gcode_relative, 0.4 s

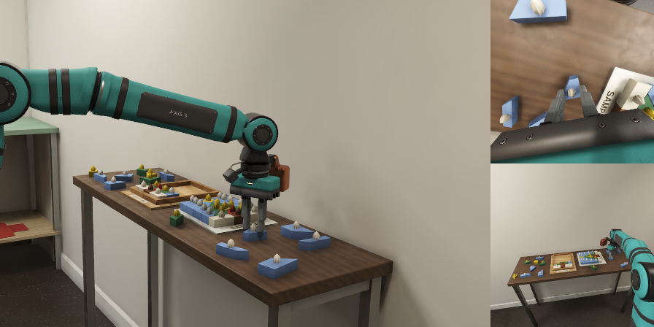R 805 -34 36, 0 0 -100, -64 77 0, 28. Camera 312 -1240 437, 35 92 -19, 93 -36 3

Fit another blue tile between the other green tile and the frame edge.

G91 G1 X0.0 Y0.0 Z8.8 A0.0 B0.0 C0.0 S6.8
